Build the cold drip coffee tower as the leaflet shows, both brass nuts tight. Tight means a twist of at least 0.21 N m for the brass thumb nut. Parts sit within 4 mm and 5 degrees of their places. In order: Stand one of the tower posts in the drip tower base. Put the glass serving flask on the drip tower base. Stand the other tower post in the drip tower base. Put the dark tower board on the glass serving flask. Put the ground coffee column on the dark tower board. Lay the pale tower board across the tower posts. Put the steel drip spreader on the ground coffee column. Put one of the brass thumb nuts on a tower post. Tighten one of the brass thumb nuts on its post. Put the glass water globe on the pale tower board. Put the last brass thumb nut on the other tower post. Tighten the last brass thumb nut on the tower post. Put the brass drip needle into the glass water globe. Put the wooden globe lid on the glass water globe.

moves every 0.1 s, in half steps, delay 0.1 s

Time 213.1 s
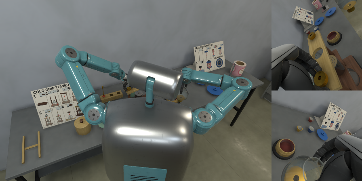C541 R588695480500600500546500589051t515511624i522577625m504578625e638641418 L492693477499600500435499424037t515479624i521428626m504428625e421608431

L500498503501406499500e521542547
L500498500501396499500
L500500500501392499500
L503500500501390501500
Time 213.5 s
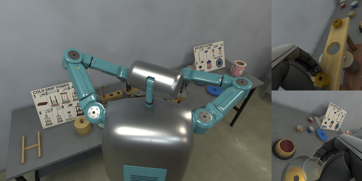C541 R587695480500600500546500589051t515511624i522577625m504578625e638641418 L493693478500600500505500400037t515479624i521428626m504428625e430614442

L501502499500390500500e606488532
L500502500500390500500
L499500499500390500500
L501500499499392501500e574514519
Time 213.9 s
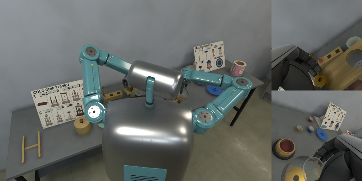C541 R588695480500600500546500589051t515511624i522577625m504578625e638641418 L493693478501600501567500426037t515479624i521428626m504428625e445613446

L501500499499426501500
L501500499500468500500
hold
hold
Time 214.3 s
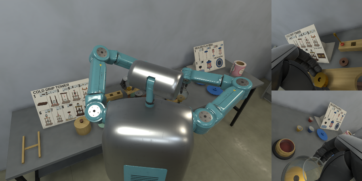C541 R588695480500600500546500589051t515511624i522577625m504578625e638641418 L493693478500600501596500471037t515479624i521428626m504428625e455615449

hold
Lt500495500i500506500m500505500
L499500501500502500500i500507500
Rt500515499i499491499m501494499 Lt500495500i500507500m500505500
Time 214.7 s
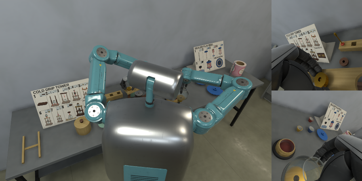C541 R588695480500600500546500589051t515511624i522577625m504578625e638641418 L493693478500600501596500471035t515478624i521429626m504429625e455615449

L500500500500502500500t500495500i500507499m500505500
Lt500501500i500502499m500505500
L500500500500502500500t500501500m500505500
Lt500498500i500502500m499500500
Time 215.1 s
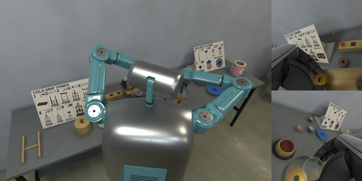C541 R588695480500600500546500589051t515512625i521577625m504578625e638641418 L493693478500600500595500469026t515476625i521435626m504436626e455615449

L500500500500504500500t501487497i500508498m500502499
L501500499500514500500t502479494i500513496m500504497
L500500500500530500500t502479494i499513496m500506498
L500500500500562500500i499514496m500506498
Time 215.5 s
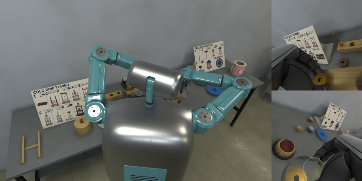C541 R588695480500600500546500589051t515512625i521577625m504578625e638641418 L493693478500600500593500463022t515473624i522436626m504436625e453615449

L499500499500590500500e442484482
L499500499500606500500t501479494i499515495
L499500499500608500500t501476492i499517494m501507497
L499500499500608500500t501474491i499518493e398510469
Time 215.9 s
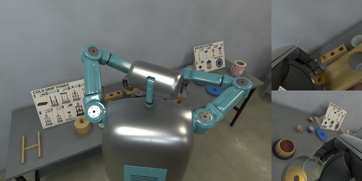C541 R588695480500600500546500589051t515512625i521577625m504578625e638641418 L493693478500600500551500414022t516473624i521436626m504437625e438613445

L497500500499608499500m501508497
L497500500497608500500t502474491e397528460
L497500500500606500500
L497500500500596500500
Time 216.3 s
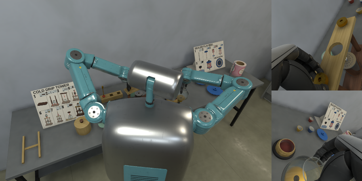C541 R588695480500600500546500589051t515512625i521577625m504578625e638641418 L493693478500600499476499403022t515473624i522436626m504437625e418618437

L497500500499584499500e455520475
L497500500499578499500
L499500501499574499500e470546499
L499500501499574499500e472576511
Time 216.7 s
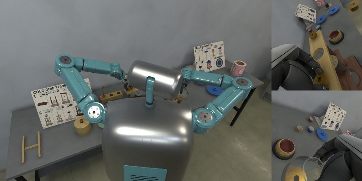C541 R588695480500600500546500589051t515512625i521577625m504578625e638641418 L493693478499600500425499434021t515473624i522436626m504437625e411625434

L497500503499576499500e479590519
L499500501500584500500e497594531
L497500500499592501500
L499500499497600500500
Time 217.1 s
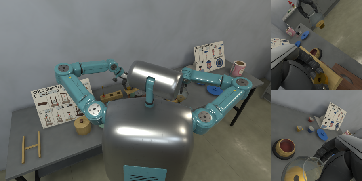C541 R588695480500600500546500589051t515512625i521577625m504578625e638641418 L493693478499600500401499485021t515473624i522436626m504437625e410642440

L500500500499606499500
L500500500500608500500
L500500500500610500500e589508552
L501500499501610501500
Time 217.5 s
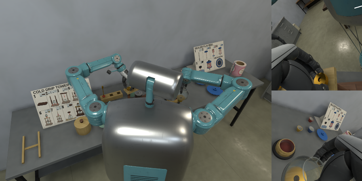C541 R587695480500600500546500589051t515512625i521577625m504578625e638641418 L493693478500600499418500557021t515473624i522436626m504437625e425647450

L501500499501608501500e596486539
Rt502515499i499491499 L500500500501608501500
L499500501501608501500e589478524
L500500500501608501500e581458512
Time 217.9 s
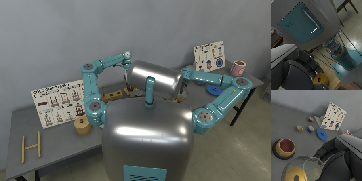C541 R588695480500600500546500589051t515512625i521577625m504578625e638640418 L493693478501600499482501598022t515473624i522436626m504437625e443645457

L500498500503608503500e574438502
L499498501503610503500e559442497
Rt500514498 L499498501503602503500e542456494
L499498501501566501500
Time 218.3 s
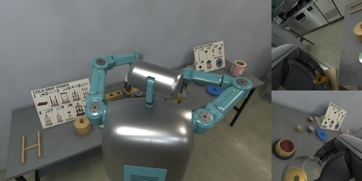C541 R588695480500600500546500589051t516512625i521577625m504578625e638641418 L493693478500600499556500583022t520473624i522436626m504438625e455635457

L499498501501526501500t495474491i499520493m500505497
L499498501501506501500
hold
hold
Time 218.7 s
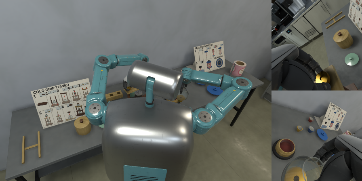C541 R588695480500600500546500589051t516511625i521577625m504578625e638641418 L493693478499600500571501570021t520473624i521435626m504440624e456634456

Lt494474491i499521492m501503499
Lt496480494i499516495m500502499
Lt499493499i500506499m500501500
L497500500500500500500t501501500i500499500m499500500
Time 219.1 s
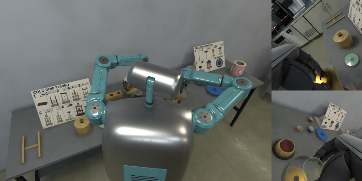C541 R588695480500600500546500589051t516511625i521577625m504578625e638641418 L493693478499600500571501571021t519473624i521435626m504440624e456634456

Lt501501500i500499500m500499500
Rt499515499m500495499 L500500500500498500500t500501500i500498500m500498500
L500500500500488497500t500501500i500498500m500497500
L499500499500472497500t499505499i500495499m500493500
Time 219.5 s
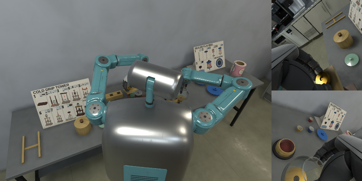C541 R588695480500600500546500589051t515511625i521577625m504578625e638641418 L493693478499600500570500572026t520476625i521432626m504438624e456634456

L497502500500440497500t497507499i500493499m500490500
L500502500500410500500t497505500m500491501e467508499
L500500500500394500500t497502500i500497500
L500498500499392499500t498500500m500497501e438502492
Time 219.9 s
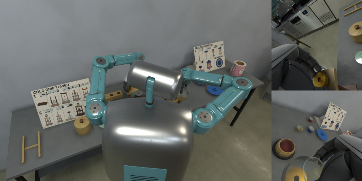C541 R588695480500600500546500589051t514511625i521577625m504578625e638641418 L493693478500600501528499596040t517482624i521426625m504428625e449636456

L499500499499390499500
Re501500501 L499500501500390500500t499499500e415492475
L500500500500390500500
L500500500500390497500
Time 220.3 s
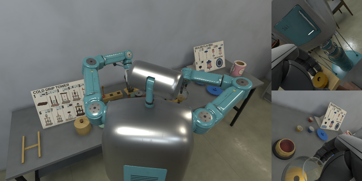C541 R588695480500600500546500589051t514511625i521577625m504578625e638641418 L493693478499600501451499587041t515481624i521425625m504426625e433635452

L499500499500390497500
L499498499501390499500
L499498499501390499500
L501500499501394499500e450454445
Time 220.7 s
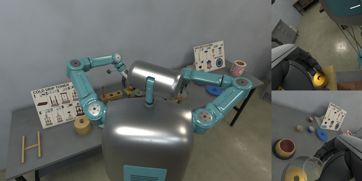C541 R587695480500600500546500589051t514511625i521577625m504578625e638641418 L492693478499600500403499526041t515481624i521425625m504426625e415632441

L501500499500404497500
L501498499500414497500e505416460
L501498499501424499500
L500498497500438500500e551404471
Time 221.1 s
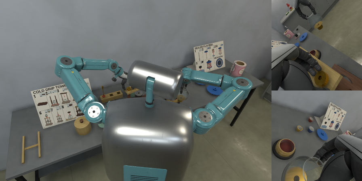C541 R588695480500600500546500589051t514511625i521577625m504578625e638641418 L493693478500600500406500466041t515481624i521425625m504426625e413621435

L500500497500448500500e538440481
L499500499500450500500e520474491
L500500500499450499500e503498503
L500500500499440499500e492526517
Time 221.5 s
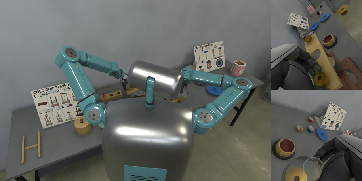C541 R588695480500600500546500589051t514511625i521577625m504578625e638641418 L492693478500600500430500428041t515481624i521425625m504426625e421608431

L501500501500420500500e495546534
L500498503503402500500e512552548
Rt502515499 L500498503501392499500
L501498501501390499500
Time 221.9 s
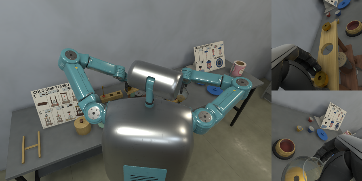C541 R588695480500600500546500589051t514511625i521577625m504578625e638641418 L492693478500600500483500402041t515481624i521425625m504426625e424616439

L501500499500390500500
L501502499499390501500
L500502500499388501500e598498529
L501500499499408501500
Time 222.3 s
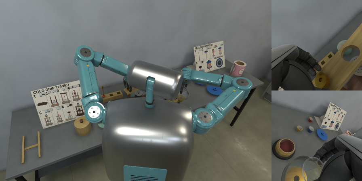C541 R588695480500600500546500589051t515512625i521577625m504578625e638641418 L493693478501600500558500418041t515481624i521425625m504426625e444614447

Rt500514498 L501500496499450501500
hold
hold
hold
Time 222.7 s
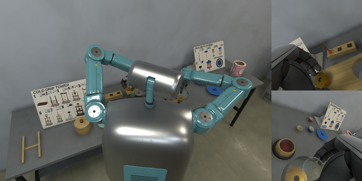C541 R588695480500600500546500589051t515512625i521577625m504578625e638641418 L492693478500600500581500441041t515481624i521425625m504426625e449615448

Lt500498500i500502500m500503500
L501500501t500495500i500505500m500505500
Lm500505500
Lt500496500i500505500m500505500
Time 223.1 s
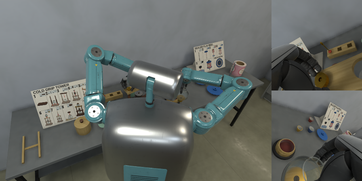C541 R588695480500600500546500589051t515512625i521577625m504578625e638641418 L493693478500600500581500441034t515478624i521428625m504429625e449615448

Lt500497500i500505500m500505500
Lt500497500i500505500m500505500
L500500500t500496500i500505500m500505500
Lt500501500i500501500m500506500
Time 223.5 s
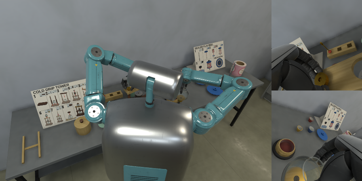C541 R588695480500600500546500589051t515512625i521577625m504578625e638641418 L493693478500600500581500441026t515475624i521434626m504435626e449615448

Lt500499500i500501500m500501500
Lt501488497i499508498m500503498
Lt502478494i499513496m501505497
hold
L500500500500502500500t502478493i499514495m501507497
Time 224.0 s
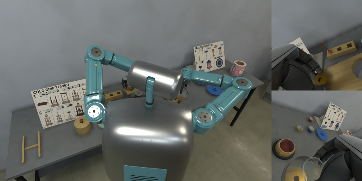C541 R588695480500600500546500589051t515512625i521577625m504578625e638641418 L493693478500600500581500441022t515473624i521435625m504437625e449615448

L500500500500514500500i499515495m500507497
L500500500500530500500t502478493
Rt499515499 L500500500501548499500t502477493m500507497
L500500500501562499500i499516495e450494485
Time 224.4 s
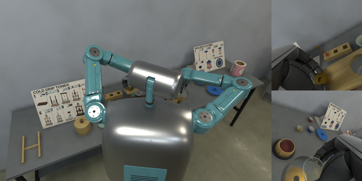C541 R588695480500600500546500589051t515512625i521577625m504578625e638641418 L493693478500600500567500426021t518473624i521436625m504438625e445614447

L500500500500568500500t500475491i499518494m501507497
L500500500500568500500t497472490i499520493m501508497
L501500501500546500500t494472489i500521492
hold
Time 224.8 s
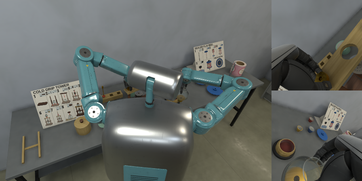C541 R587695480500600500546500589051t514511625i521577625m504578625e638641418 L492693478500600500530500405019t524471624i520435626m503440624e434615444

Lt490473489i500522491
hold
hold
Lt495485495i500512496m501504498
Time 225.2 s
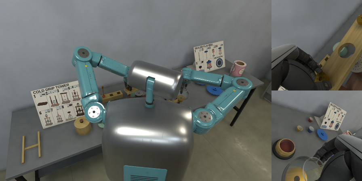C541 R588695480500600500546500589051t514511625i521577625m504578625e638641418 L493693478500600500529500404019t523471624i520435625m503440624e434615444

Rt501515499i500492499 Lt499498500i501501500m500501500
Lt500501500i500499500m500499500
Lt499501500i500499500m500498500
Lt499501500i500498500m500497500
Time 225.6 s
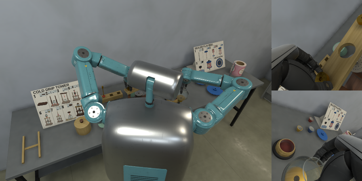C541 R588695480500600500546500589051t514512625i521577626m504578625e638641418 L493693478500600500529500404023t525474624i521434626m503438625e434615444

L500500500t499502500i500497500m500498500
Lt496507500i500493500m500489500
Lt494511500i500490500m501485500
Rt502515498 Lt494508500i500493500m501488500
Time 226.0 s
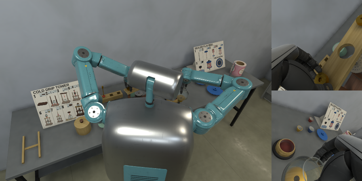C541 R588695480500600500546500589051t514512625i521577626m504578625e638641418 L493693478500600500529500404038t521480624i521426626m503428625e434615444

Lt495504500m501495500
hold
R484490502500496500500 L500484500
R459474504500490500500 L499458501
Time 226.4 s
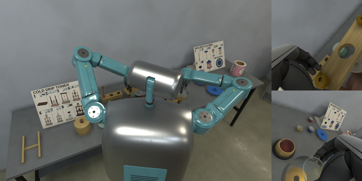C541 R587695480500600500546500589051t515512625i521577626m504578625e638641418 L493693478500600500529500404047t516484624i521423626m504423625e434615444

R432458509500484500500 L487446510500504500500e477478475
R414448510500480500500 L469454526500508500500e460488472
R404442512500476500500 L452484543499514499500e446510478
R401442512500476500500 L438520554499518499500
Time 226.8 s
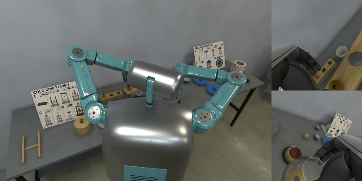C541 R570685482500600500533500595051t515512625i521577626m504578625e629635427 L487684483501600500523500403047t516484624i521423626m504423625e426613438

R402440513500476500500e438462537 L431546561500522500500
R402442513500476500500e434462533 L428558561501522501500e433572493
R402440513500476500500e431464530 L431558561501522501500e439576493
R401442512499476501500e429470529 L434556558500522500500e448576490
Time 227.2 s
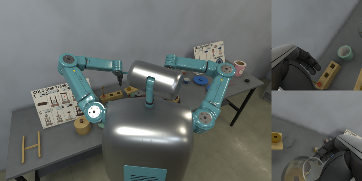C541 R552674484501600500518500598051t515512625i521577626m504578625e619629433 L475693494500600500510500400047t516484624i521423626m504423625e416622437

R401444512499476501500e428472524 L444550548500518500500e463556489
R401448512500474500500e424474520 L456538536501514499500
R400450513501474501500 L475522523503508500500
R397458513501476501500 L489508511
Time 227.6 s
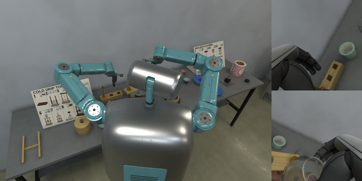C541 R531663487501600499500501600051t515512625i521577626m504578625e603623438 L464702504500600499498499400047t516484624i521423626m504423625e408634435

R401478512500478500500
R412504509500480500500 L500500500500500500500
R436526507501486501500
R470540504 L501500499
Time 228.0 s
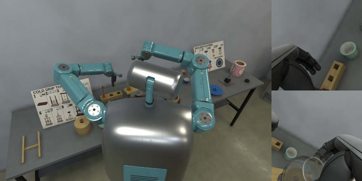C541 R512660489501600499485501599051t515512625i521577626m504578625e586622442 L463703504500600500497500400047t516484624i521423626m504423625e407634435

R493534501501498501500
R500518500t500514498
hold
hold
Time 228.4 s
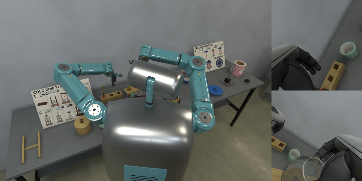C541 R510666490500600499483501599051t515512624i521577626m504578625e584626443 L464703504500600500497500400047t516484624i521423626m504423625e407634435

hold
hold
hold
R501498499
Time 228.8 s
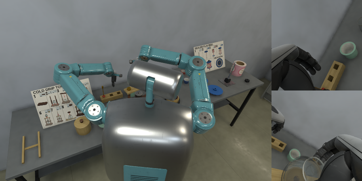C541 R510666490500600499483501599051t515512624i521577626m504578625e584626443 L464703504500600500497500400047t516484624i521423626m504423625e407634435

R504498499
Re503492497
hold
hold
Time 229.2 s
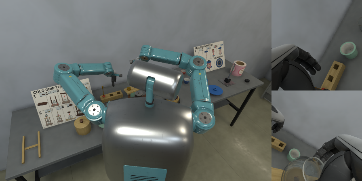C541 R510666490500600499483501599051t515512624i521577626m504578625e584625443 L464703504500600500497500400047t516484624i521423626m504423625e407634435

hold
R497510500499500499500
R496520501500500497500
R497522500
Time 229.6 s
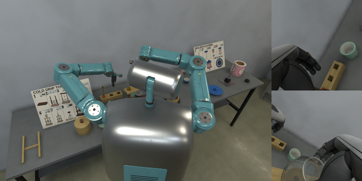C541 R510668490501600499483501599051t515512624i521577626m504578625e584626444 L464703504500600500497500400047t516484624i521423626m504423625e407634435

R499520499
R500522500
R500524500
R500524500
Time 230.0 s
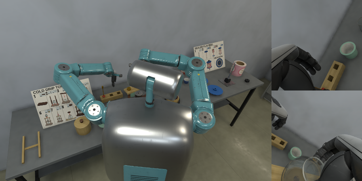C541 R509673490502600499483501599051t515512624i521577626m504578625e584628444 L464703504500600500497500400047t516484624i521423626m504423625e407634435

R500524500
hold
R500504500
hold
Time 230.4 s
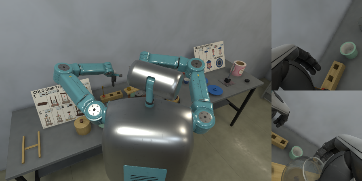C541 R509676490501600500483501599051t515512624i521577626m504578625e584630445 L463703504500600500497500400047t516484624i521423626m504423625e407634435

hold
R501502499t500507499i500496499m500497499 L480510520500506500500t499495501i500505500m500504501
Rt500500501i500499500m500499500 L458522540500514500500
Rt500499500i500501500m500501500 L438532554500520500500t499495500i500505500m500505500e486532494
Rt500499500i500502500m500502500e499496499 L430538563500522500500t500496499i500503499m500502499e487540501
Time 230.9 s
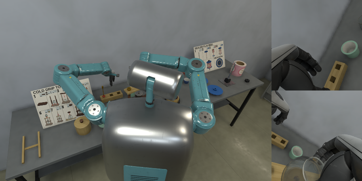C541 R510676489501600500483501599054t515510625i521578626m504579625e584630445 L456707511500600500489500401038t515480625i521428626m504427626e406638435

Rt500499500i500503500m500503500 L424538568500524500500t501491498i500506499m500503499
R499494501t500498500i500503500m500503500 L424538568501524499500t500499500i501500500m500501500
R500474500t500493500i500509500m500509500 L428544564503522500500i500498501
R504450501t500492500i500511500m500510500 L437548558501520501500
